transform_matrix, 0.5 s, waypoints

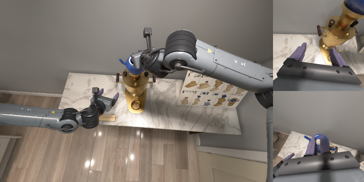R 570 28 447, 65 34 -68, 46 -89 0, 17. L 444 172 256, 75 -14 -64, -19 -98 0, 80. Base. Head 5 69. Camera 216 5 915, 36 3 -93, 8 -100 0
right matrix: 0.605 0.456 0.653 0.570 0.306 -0.890 0.338 0.028 0.735 -0.004 -0.678 0.447; gripper: 0.017
left matrix: 0.629 -0.188 0.754 0.444 -0.123 -0.982 -0.142 0.172 0.768 -0.003 -0.641 0.256; gripper: 0.080
base: 0.000 0.000 0.000
head: 0.080 1.202

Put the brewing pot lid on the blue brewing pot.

right matrix: 0.601 0.460 0.654 0.579 0.308 -0.888 0.342 0.038 0.738 -0.004 -0.675 0.432; gripper: 0.000
left matrix: 0.630 -0.189 0.754 0.443 -0.122 -0.982 -0.144 0.171 0.767 -0.001 -0.641 0.256
head: 0.078 1.202
